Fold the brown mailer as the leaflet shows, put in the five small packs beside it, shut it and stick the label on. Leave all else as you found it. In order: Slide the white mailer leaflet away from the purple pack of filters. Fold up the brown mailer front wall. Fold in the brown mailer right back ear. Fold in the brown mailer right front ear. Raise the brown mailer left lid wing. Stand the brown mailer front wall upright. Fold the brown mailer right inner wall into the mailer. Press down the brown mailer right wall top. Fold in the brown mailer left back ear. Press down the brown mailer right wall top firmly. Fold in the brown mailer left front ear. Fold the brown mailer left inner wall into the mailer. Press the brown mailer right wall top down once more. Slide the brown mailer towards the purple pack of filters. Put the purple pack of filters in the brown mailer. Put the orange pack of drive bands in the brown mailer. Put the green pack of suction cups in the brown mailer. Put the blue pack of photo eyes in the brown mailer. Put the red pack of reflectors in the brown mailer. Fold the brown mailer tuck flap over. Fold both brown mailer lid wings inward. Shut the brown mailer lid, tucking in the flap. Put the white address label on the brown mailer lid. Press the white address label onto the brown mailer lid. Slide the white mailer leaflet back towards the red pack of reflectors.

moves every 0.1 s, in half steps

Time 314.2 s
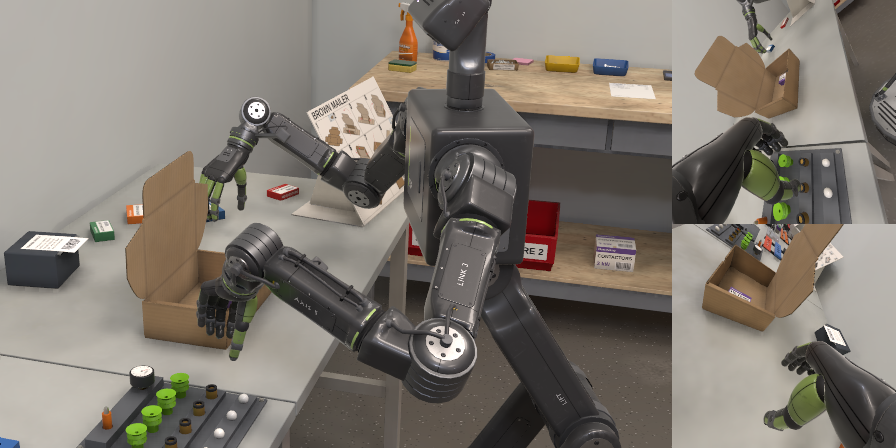C522 R442693750498600499439498420072t515503625i521590626m504591626r487591621l472593608e519681764 L460686588483598498526503404052t515487624i521419625m504420625r488419621l472417609e535663534

hold
R502498500
R502498500
R504498502500502500500 B500500502
R508498505 B500500504
R511498509500502500500 B500499506
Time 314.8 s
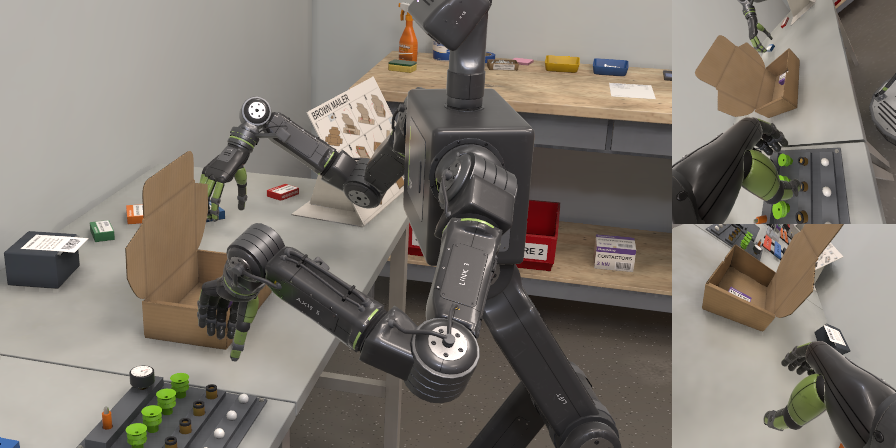C522 R442693750498600499439498421072t515503625i521590626m504591626r487591621l472593608e519681764 L461686587483598498527503404052t515487624i521419625m504420625r488419621l472417609e535663534

R513498511500504500500 B501499507
R515498513 B501499509
R517498515500504500500 B500499511
R521498516500506500500 B500498513
R524498518500506500500 B501498515
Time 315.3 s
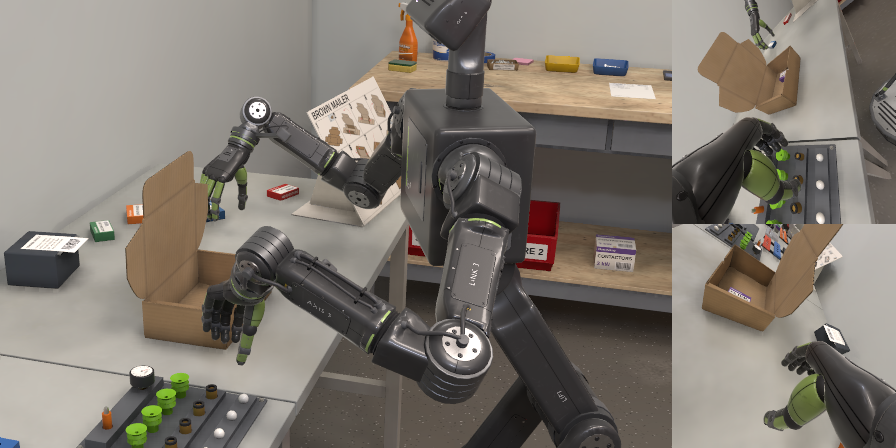C522 R442693750498600499439498421072t515503625i521590626m504591626r487591621l472593608e519681765 L463686584483598497530503405052t515487624i521419625m504420625r488419621l472417609e540663534

R526498523500506500500 B501498516
R525498525500506500500e520506500 B501498517
R529498526500508500500 B501498519
R530500527500508500500 B501498520
R534498528500508498500 B501497521
